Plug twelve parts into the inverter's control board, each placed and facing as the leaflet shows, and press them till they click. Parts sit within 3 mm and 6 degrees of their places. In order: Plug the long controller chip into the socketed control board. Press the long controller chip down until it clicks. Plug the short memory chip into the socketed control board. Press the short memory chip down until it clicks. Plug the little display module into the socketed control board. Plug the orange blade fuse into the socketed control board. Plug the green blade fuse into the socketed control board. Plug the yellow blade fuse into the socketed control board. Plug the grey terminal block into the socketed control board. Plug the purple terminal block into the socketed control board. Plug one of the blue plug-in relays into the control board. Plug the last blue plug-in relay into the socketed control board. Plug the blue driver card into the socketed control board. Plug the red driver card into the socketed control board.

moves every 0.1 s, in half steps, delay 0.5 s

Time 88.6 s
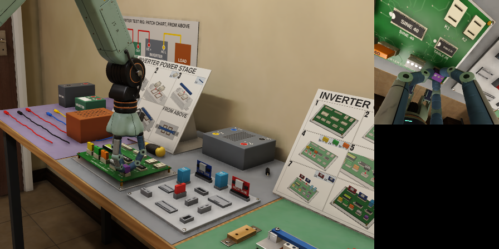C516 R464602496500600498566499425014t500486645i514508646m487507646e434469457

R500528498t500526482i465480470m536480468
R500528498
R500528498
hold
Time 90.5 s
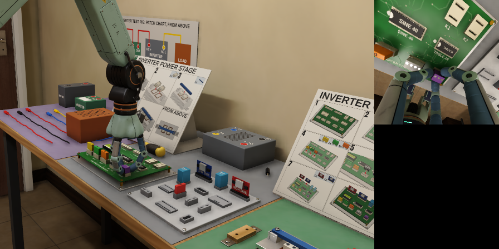C516 R464602496500600498566499425019t500484644i516509645m483507645e434469457

R610490486502424500500t500497501m499502501
R612496486502416500500
R609500485500414500500i501500500
R607502485500414500500m500501500
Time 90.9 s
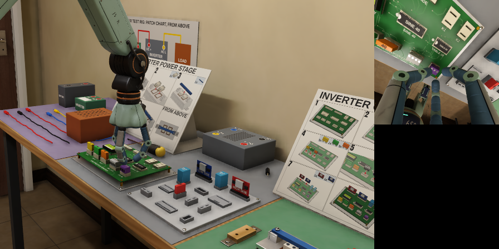C516 R470593495500600498576499436028t500479645i519512645m480510646e433465452

R609502483502416500500t500499500
R607504485502424499500
R596508486502436499500
R581512489500452498500
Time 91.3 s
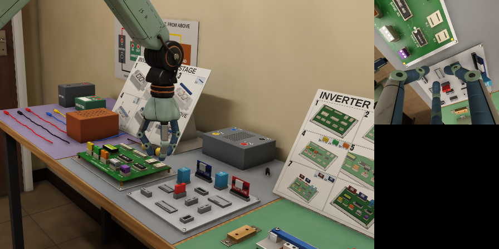C516 R493590492499600499599501489035t500475646i522513647m478512647e444472450

R558518491500468498500
R532526495500482498500
R515524499500490498500
hold
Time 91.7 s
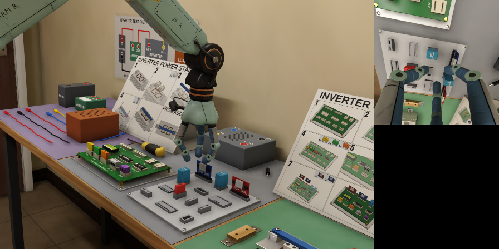C516 R517591489499600500588501547035t500474646i522513646m478513647e456484449

R500502500500500500500
hold
hold
R498506500500498500500
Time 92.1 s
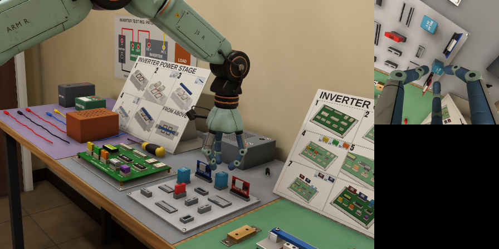C516 R528595487500600500576500565036t500474646i522513646m478513647e462492449

R498512501500496500500
R498516501
R500518500
R500516500
